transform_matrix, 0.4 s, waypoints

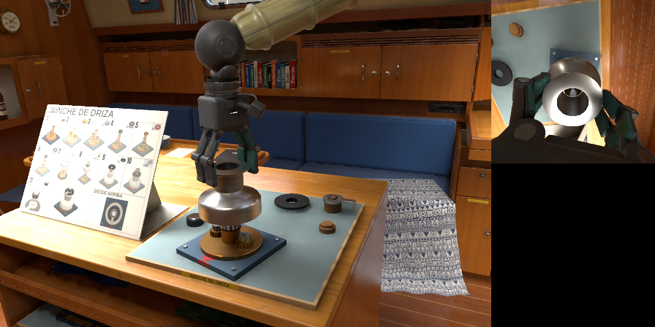R 836 -79 181, 0 1 -100, 36 93 1, 85. Base. Camera 446 522 435, 48 -82 -32, -87 -49 -5
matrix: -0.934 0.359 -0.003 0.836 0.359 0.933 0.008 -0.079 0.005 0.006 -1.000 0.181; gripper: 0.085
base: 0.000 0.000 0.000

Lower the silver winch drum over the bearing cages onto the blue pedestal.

matrix: -0.934 0.358 -0.002 0.835 0.358 0.934 0.008 -0.078 0.004 0.007 -1.000 0.157; gripper: 0.075
